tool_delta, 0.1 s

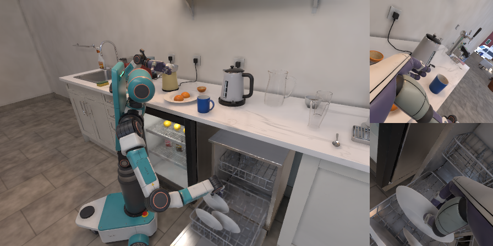R 128 963 852, -10 99 -2, 41 6 91, 0, tips 16 42 120, 20 57 121, 4 53 123, -12 50 118, -28 52 107. L -164 279 1274, 31 33 -89, -94 -3 -34, 93, tips 15 10 122, 21 -103 119, 4 -105 123, -13 -106 119, -28 -102 98. Camera 1232, -2 47 88, 100 5 0

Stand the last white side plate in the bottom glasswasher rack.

R496507528499500499500t498525486i500483493m501493497r501496498l500500500 L500500500
